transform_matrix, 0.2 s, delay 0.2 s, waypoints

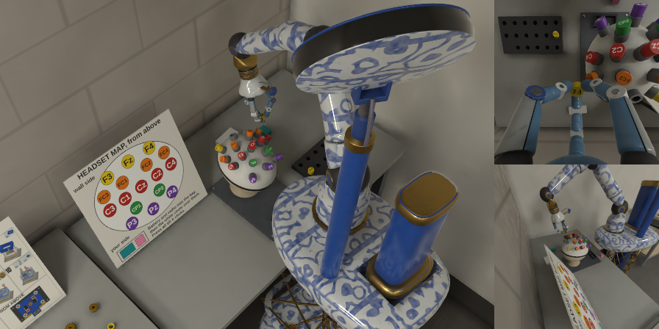R 469 -40 990, -32 -6 -94, 35 92 -17, 15, tips 0 -15 146, 14 8 146, -13 7 146. Base. Camera -493 748 2331, 49 -37 -79, -61 -79 -1
matrix: -0.881 0.346 -0.323 0.469 0.383 0.922 -0.055 -0.040 0.279 -0.172 -0.945 0.990; gripper: 0.015; thumb: 0.000 -0.015 0.146; index: 0.014 0.008 0.146; middle: -0.013 0.007 0.146
base: 0.000 0.000 0.000

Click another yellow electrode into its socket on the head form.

matrix: -0.864 0.336 -0.375 0.484 0.383 0.922 -0.056 0.006 0.327 -0.192 -0.925 1.005; gripper: 0.001; thumb: 0.000 -0.003 0.140; index: -0.001 -0.001 0.137; middle: 0.001 -0.001 0.138
